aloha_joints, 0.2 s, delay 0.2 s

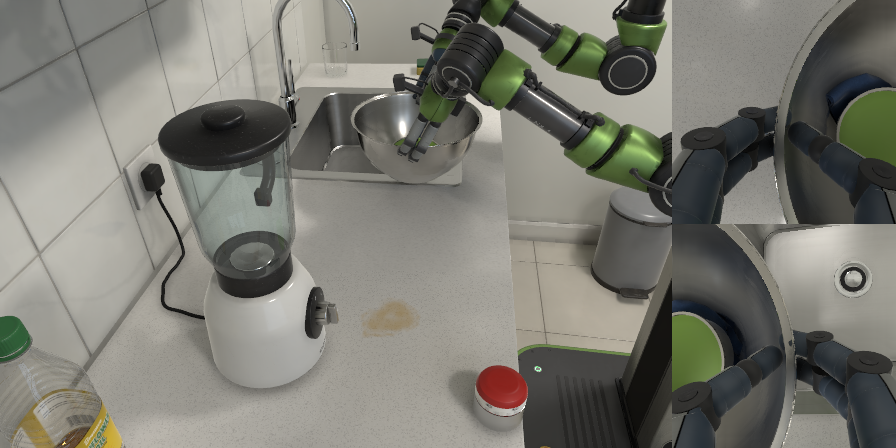R joints 6 -3 124 47 -97 89, 506 -170 319, 44 7 -90, 3 -100 -7, 0, tips 0 -10 144, 12 5 146, -12 9 147. L joints -11 -3 123 38 -87 100, 506 74 318, 43 -6 -90, -3 -100 5, 0, tips 0 11 144, 12 -3 146, -12 -7 146. Torso joints 749. Camera 422 945 784, 21 -78 -58, -98 -21 -7
[-0.189, -0.044, 2.147, 0.666, -1.527, 1.748, 0.00, 0.000, 0.011, 0.144, 0.012, -0.003, 0.146, -0.012, -0.007, 0.146, 0.112, -0.059, 2.162, 0.825, -1.694, 1.557, 0.00, 0.000, -0.010, 0.144, 0.012, 0.005, 0.146, -0.012, 0.009, 0.147, 0.749]

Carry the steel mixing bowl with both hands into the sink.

[-0.407, 0.167, 1.893, 0.552, -1.376, 1.877, 0.00, 0.000, -0.012, 0.131, 0.012, 0.014, 0.136, -0.012, 0.015, 0.134, 0.353, 0.141, 1.929, 0.912, -1.830, 1.395, 0.00, 0.000, 0.013, 0.131, 0.012, -0.010, 0.138, -0.012, -0.015, 0.134, 0.749]
